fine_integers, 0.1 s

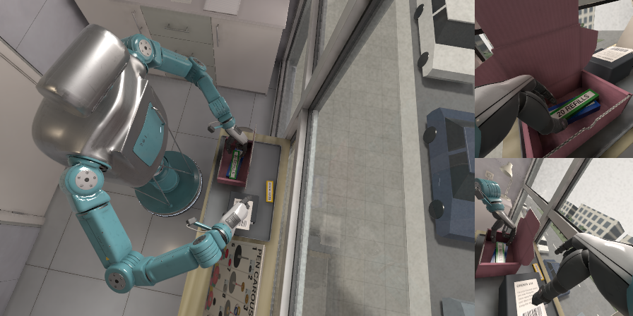R 515 -208 224, 5 34 -94, 64 71 29, 64, tips 15 -7 124, 15 100 125, 6 43 74. L 463 48 60, -5 -47 -88, -99 11 -1, 23, tips 15 -20 124, 15 -74 125, 6 -43 73. Base. Camera 513 -334 1082, -4 33 -94, 98 18 3
51538,-20842,22357,-10379,-28380,-5307,6442,1469,-745,12423,1474,10044,12503,632,4349,7388,46321,4831,6047,18231,-20450,4684,2325,1523,-2019,12420,1507,-7363,12549,647,-4326,7294,0,0,0

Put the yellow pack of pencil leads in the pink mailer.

53013,-19507,21033,-9686,-29136,-4759,7092,1480,-1194,12334,1574,10558,12337,634,4357,7374,45683,6139,9329,17596,-21336,4618,2646,1522,-1719,12420,1507,-7663,12549,646,-4345,7360,-5,-20,0
